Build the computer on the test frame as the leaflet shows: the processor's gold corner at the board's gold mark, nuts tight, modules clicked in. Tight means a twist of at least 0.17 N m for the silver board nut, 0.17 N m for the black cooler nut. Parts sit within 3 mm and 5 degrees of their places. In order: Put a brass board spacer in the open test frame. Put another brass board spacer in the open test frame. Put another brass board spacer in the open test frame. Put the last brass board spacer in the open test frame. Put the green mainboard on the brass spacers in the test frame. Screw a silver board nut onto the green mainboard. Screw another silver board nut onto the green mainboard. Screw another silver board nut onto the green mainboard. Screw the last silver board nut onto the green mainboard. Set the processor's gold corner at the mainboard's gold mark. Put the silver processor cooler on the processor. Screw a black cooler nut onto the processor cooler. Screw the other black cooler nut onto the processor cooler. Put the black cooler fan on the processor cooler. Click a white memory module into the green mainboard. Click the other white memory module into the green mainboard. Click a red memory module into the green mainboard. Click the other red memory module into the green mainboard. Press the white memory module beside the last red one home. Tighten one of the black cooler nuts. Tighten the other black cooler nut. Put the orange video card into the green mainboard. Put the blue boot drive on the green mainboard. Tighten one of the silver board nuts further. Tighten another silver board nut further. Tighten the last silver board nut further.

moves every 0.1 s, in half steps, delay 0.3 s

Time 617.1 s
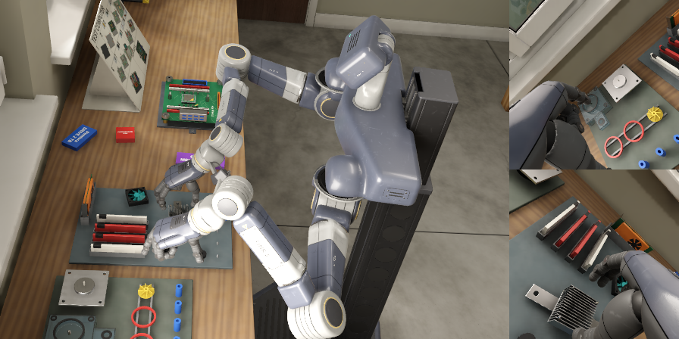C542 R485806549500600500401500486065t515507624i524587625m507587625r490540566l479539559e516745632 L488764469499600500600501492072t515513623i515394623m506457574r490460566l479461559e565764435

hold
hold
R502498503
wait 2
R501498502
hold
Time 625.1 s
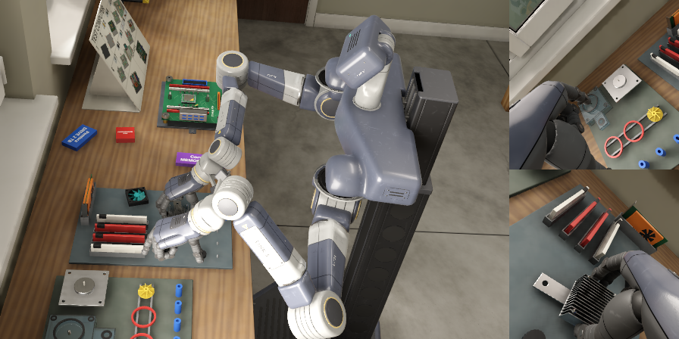C542 R486817550500600500401500486050t515513625i524579625m506579625r490541558l479541553e515750632 L488764469499600500600501492072t515513623i515394623m506457574r490460566l479461559e565764435

hold
hold
Rr500501499
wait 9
R502470503500508500500
R502440511500514500500
R501422526500520500500e506456508
R501418548500528500500e511450524
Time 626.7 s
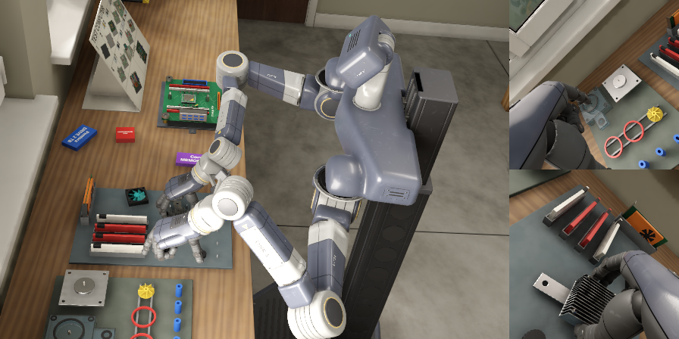C542 R486816550500600500401500487050t515513625i523578625m506579625r490542556l478542551e515750631 L488764469499600500600501492072t515513623i515394623m506457574r490460566l479461559e565764435

R499430570500532500500e517462539
R499452588500532500500e523474552
R500470597500530500500e528480560
R499482599500530500500e531488561
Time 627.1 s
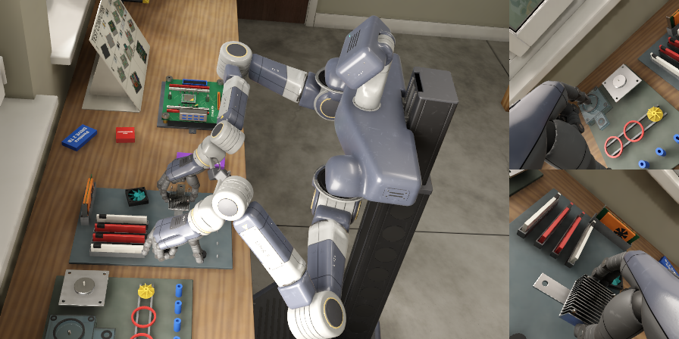C542 R485800557500600500400500505050t515513625i523578625m506579625r490542556l478542551e518740637 L488764469499600500600501492072t515513623i515394623m506457574r490460566l479461559e565763435

R499490599500532500500e533496560
R500498601502532499500e536496558
R499498602502530499500e541496557
R499498602500530500500t500524495m500488497r500501500e544498555
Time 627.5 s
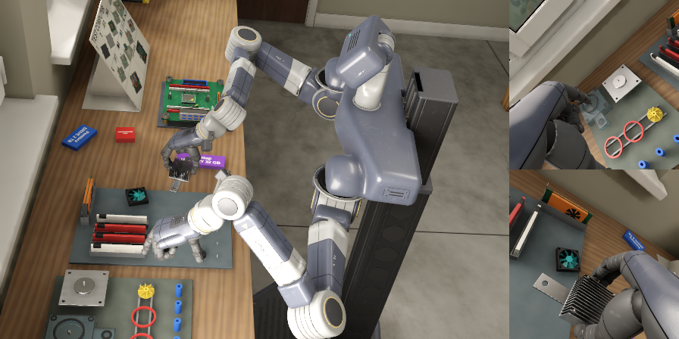C542 R485794579500600499404500529050t515513625i523578625m506579625r490542556l478542551e525737651 L488764469499600500600501492072t515513623i515394623m506457574r490460566l479461559e565764435

R499498599500532500500e544498552
R497498600500532500500e546496547
R499498602500532500500
R500498601502530499500
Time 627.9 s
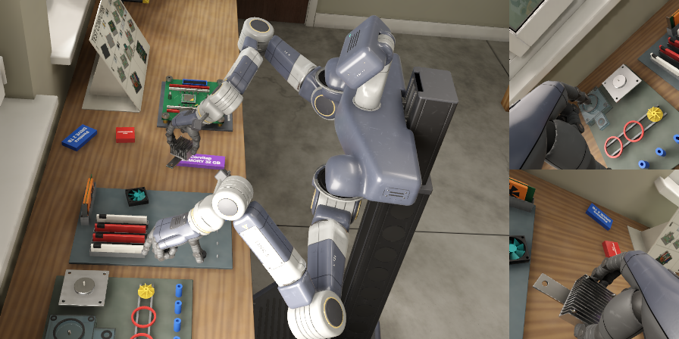C542 R484794601500600499414500551050t514513625i523578625m506579625r490543556l478542551e535737663 L488764469499600500600501492072t515513623i515394623m506457574r490460566l479461559e565764435

R499498599502530499500
R497498600501532502500
R500498601501532502500
R500498601500530500500t503524496
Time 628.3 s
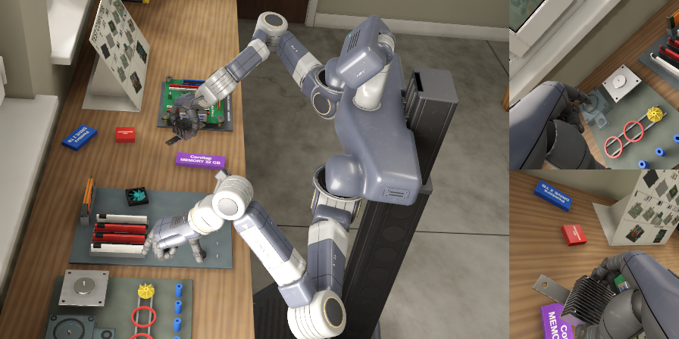C542 R484794624500600500429501570050t514513624i524578625m506579625r490543556l478542551e545738673 L488764469499600500600501492072t515513623i515394623m506457574r490460566l479461559e565764435

R499498599500530500500e535504520
R499498599500532500500e529500514
R499498599502532499500e525500512
R499498599502530499500e521502510
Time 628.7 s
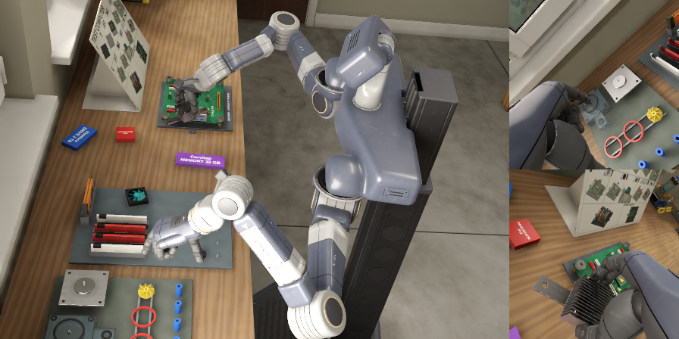C542 R483794646500600499448501585050t514513624i524578625m506579625r490543556l478542551e555740679 L488764469499600500600501492072t515513623i515394623m506457574r490460566l479461559e565764435

R499498599501530502500e517502508
R499500599501532502500e511504505
R499508595500530500500e501508502
R498518583500528500500e498514501
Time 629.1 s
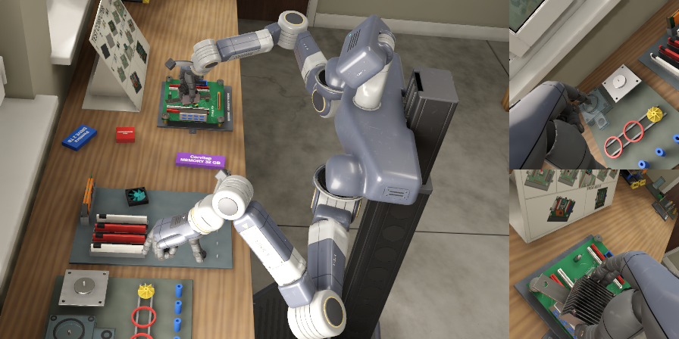C542 R482794669500600499470501595050t515513624i524578625m506578625r490543556l478542551e560740682 L488764469499600499600501492072t515513623i515394623m506457574r490460566l479461559e565764435

R500532553503522501500e493522500
R501540523503514501500e489520498
R502526506
hold
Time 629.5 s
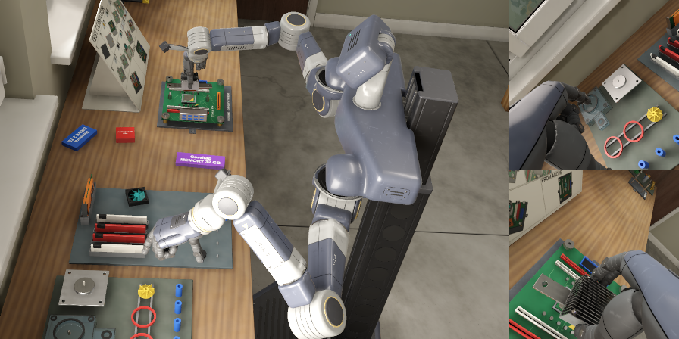C542 R482798689500600499492501600050t515513624i524578625m506579625r490543556l478542551e560743682 L488764469499600499600501492072t515513623i515394623m506457574r490460566l479461559e565764435

hold
hold
hold
hold
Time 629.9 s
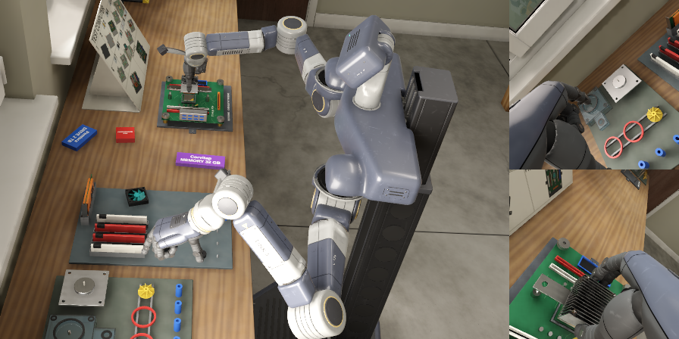C542 R482803690500600500496500600050t515513624i524578625m506578625r490543556l478542551e560745682 L488764469499600499600501492072t515513623i515394623m506457574r490460566l479461559e565764435

R501498497
R502498496
hold
hold
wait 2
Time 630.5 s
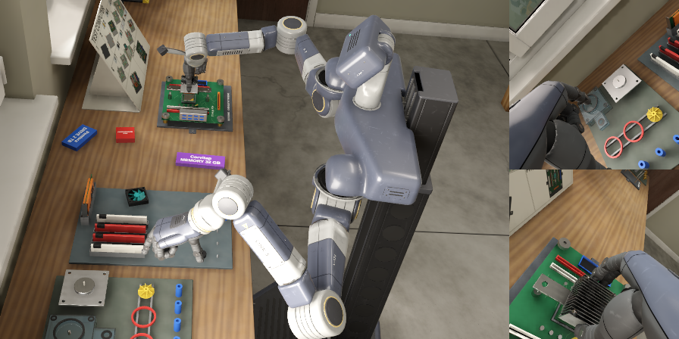C542 R482803690500600500496500600050t515513624i524578625m506578625r490543556l478542551e559745682 L488764469499600499600501492072t515513623i515394623m506457574r490460566l479461559e565764435

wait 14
R502500499
R502504499499500503500
R502508499501500504500
R503508501
R503508501501500502500
R502508499
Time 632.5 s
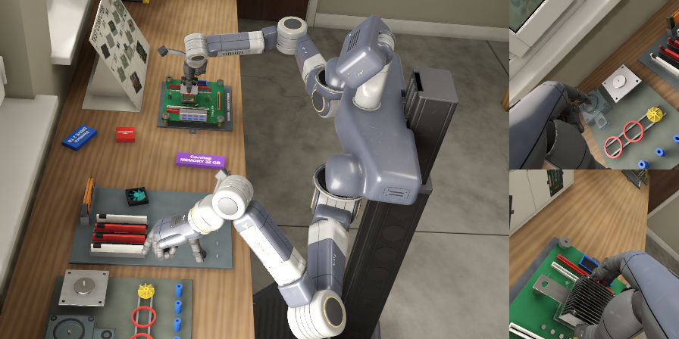C542 R482804690498600500496500600050t515513624i524578625m506578625r490543556l478542551e560746682 L488764469499600499600501492072t515513623i515394623m506457574r490460566l479461559e565764435

R502510499
R502510499
R502508499
R502508499
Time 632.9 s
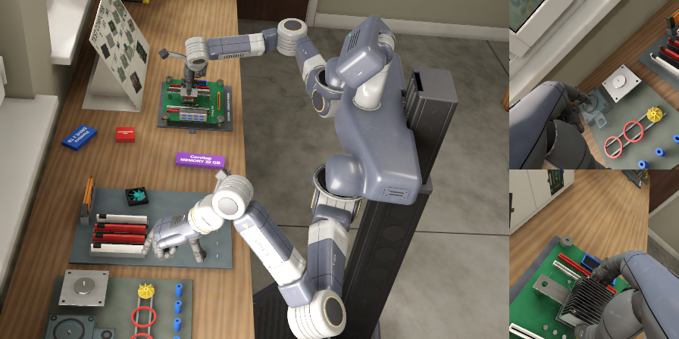C542 R482807690498600501496499600050t515513624i524578625m506578625r490543556l478542551e560747682 L488764469499600499600501492072t515513623i515394623m506457574r490460566l479461559e565764435

R502508499
R503508501
R503508501
hold
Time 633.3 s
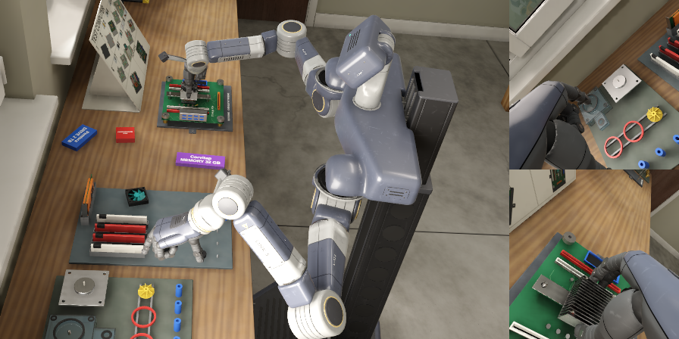C542 R482809690498600501496499600050t515513624i524578625m506578625r490543556l478542551e560749682 L488764469499600499600501492072t515513623i515394623m506457574r490460566l479461559e565764435

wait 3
Rt502521497i499489499m500490498
Rt501509499i500495499m500496499
R503502501t500499500i500501500m500501500
Rt500498500i500502500m500502500
R502500499t500497500i500503500m500503500
Rt500497500i500504500m500504500
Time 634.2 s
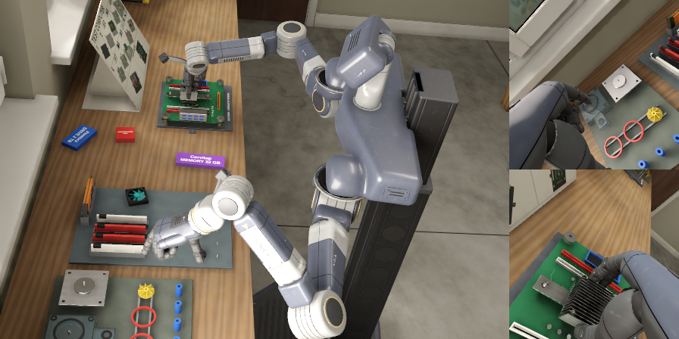C542 R482810690498600501496499600053t515511624i524579625m506579625r490543556l478542551e560749682 L488764469499600499600501492072t515513623i515394623m506457574r490460566l479461559e565764435

Rt500494500i500507500m500507500r500498503l500499503
Rt500496500r500497504
Rt500498500r500498506l501498506
Rl500499503
hold
